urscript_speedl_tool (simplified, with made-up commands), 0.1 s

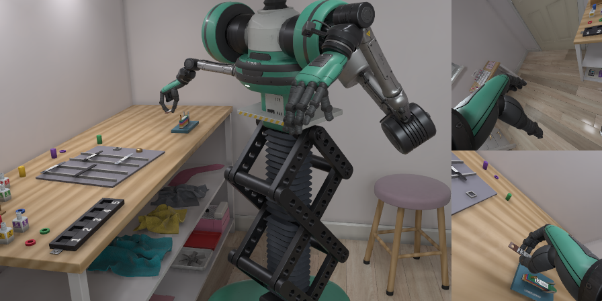R -257 458 1992, -4 100 1, -97 -4 24, 9, tips 16 35 124, 24 59 125, 7 58 125, -10 43 56, -22 42 51. L 158 244 916, 0 100 0, 79 0 62, 96, tips 15 12 123, 21 -106 124, 4 -106 125, -13 -107 122, -28 -104 102. Base. Camera 576, -1 31 95, 100 4 0

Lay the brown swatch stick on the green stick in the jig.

right: speedl(in_tool([-0.222, -0.032, 0.020, 0.00, 0.00, 0.00]), a=5)
right: rq_move(255)
right: set_thumb([0.000, 0.000, 0.000])
right: set_index([0.000, 0.000, 0.000])
right: set_middle([0.000, 0.000, 0.000])
right: set_ring([0.000, 0.000, 0.000])
right: set_little([0.000, 0.000, 0.000])
left: speedl(in_tool([0.000, 0.000, 0.000, 0.00, 0.00, 0.00]), a=5)
left: rq_move(0)
left: set_thumb([0.000, 0.000, 0.000])
left: set_index([0.000, 0.000, 0.000])
left: set_middle([0.000, 0.000, 0.000])
left: set_ring([0.000, 0.000, 0.000])
left: set_little([0.000, 0.000, 0.000])
set_base([0.000, 0.000, 0.00])
